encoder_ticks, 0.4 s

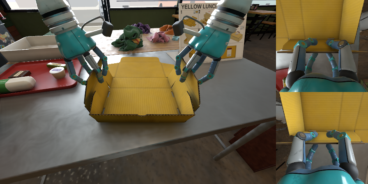R joints 71 52 -79 107 -94 64 -67, 426 -145 115, 0 25 -97, 71 -68 -18, 37, tips 0 -24 123, 25 0 123, 0 26 123, -26 0 123. L joints 94 48 -108 106 -81 43 -66, 424 124 114, 0 -25 -97, -71 -68 18, 37, tips 0 24 124, 25 0 124, 0 -26 123, -26 0 123. Torso joints 492. Base. Head 0 42. Camera 159 0 292, 74 0 -67, 0 -100 0
2859,2643,1147,3266,979,2776,1284,37,0,-24,123,25,0,123,0,26,123,-26,0,123,3114,2592,824,3254,1125,2542,1303,37,0,24,124,25,0,124,0,-26,123,-26,0,123,492,0,0,2048,2049,2526

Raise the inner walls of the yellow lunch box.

2867,2612,1148,3255,976,2779,1306,33,0,-25,123,24,0,123,0,22,122,-23,0,122,3117,2563,833,3243,1126,2543,1324,34,0,24,124,24,0,123,0,-23,123,-21,0,122,492,0,0,2048,2048,2526
